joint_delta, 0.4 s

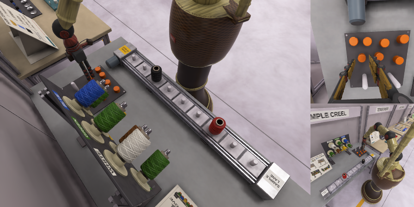R joints 2 52 24 68 0 36 -20, 714 -23 69, 0 0 -100, -30 95 0, 48. Torso joints 438. Base. Camera 617 723 820, -19 -47 -86, -91 41 -2

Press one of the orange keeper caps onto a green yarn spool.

R499504499496500501501500 B500500500
